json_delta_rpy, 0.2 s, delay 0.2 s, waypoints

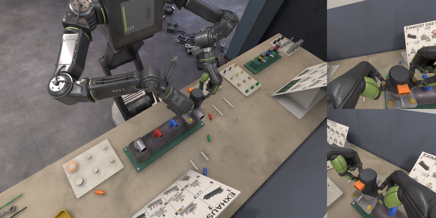R 522 -43 213, -13 42 -90, 96 27 -1, 1, tips 15 36 124, 16 60 126, 6 44 72, -10 40 63, -21 39 58. L 521 59 212, 11 -42 -90, -97 -26 0, 3, tips 15 -34 124, 16 -60 125, 7 -44 73, -10 -40 65, -21 -39 59. Base. Camera 769 -379 821, -40 35 -85, 58 81 6

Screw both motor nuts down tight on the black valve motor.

{"right": {"position": {"x": -2.3, "y": -0.4, "z": 0.1}, "rotation": {"roll": -0.1, "pitch": -0.5, "yaw": -39.1}, "grip": 0.00, "thumb": {"thumb_x": 1.0, "thumb_y": 5.0, "thumb_z": -0.8}, "index": {"index_x": 0.9, "index_y": -7.6, "index_z": -2.5}, "middle": {"middle_x": 0.0, "middle_y": 0.2, "middle_z": -4.9}, "ring": {"ring_x": 0.0, "ring_y": 0.1, "ring_z": -4.7}, "little": {"little_x": 0.5, "little_y": 0.0, "little_z": -2.8}}, "left": {"position": {"x": 1.0, "y": 0.2, "z": -0.7}, "rotation": {"roll": 0.2, "pitch": 0.3, "yaw": -38.1}, "grip": 0.00, "thumb": {"thumb_x": 0.1, "thumb_y": -6.2, "thumb_z": -2.2}, "index": {"index_x": 1.0, "index_y": 7.7, "index_z": -2.1}, "middle": {"middle_x": 0.0, "middle_y": -0.1, "middle_z": -4.6}, "ring": {"ring_x": 0.0, "ring_y": 0.0, "ring_z": -4.5}, "little": {"little_x": 0.9, "little_y": 0.0, "little_z": -4.1}}, "base": {"forward": 0.6, "left": 0.1, "turn_left": 0.0}}
